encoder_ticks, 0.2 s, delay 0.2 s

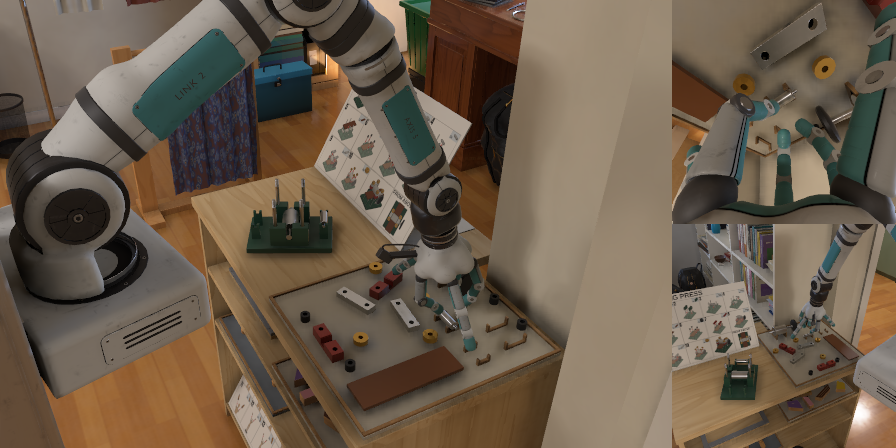R joints 12 49 104 0 14 1, 616 -118 65, 22 -5 -97, 95 -21 23, 30, tips 0 -23 147, 113 -37 129, 14 19 147, -14 19 147, -112 -37 129. Torso joints 742. Base. Camera -127 -704 842, 53 64 -55, 77 -64 -1
2184,2602,3233,2046,2206,2055,30,0,-23,147,113,-37,129,14,19,147,-14,19,147,-112,-37,129,742,0,0,2048

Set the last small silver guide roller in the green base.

2183,2653,3210,2044,2178,2059,30,0,-23,147,113,-37,129,14,18,147,-14,19,146,-112,-36,130,742,0,0,2048
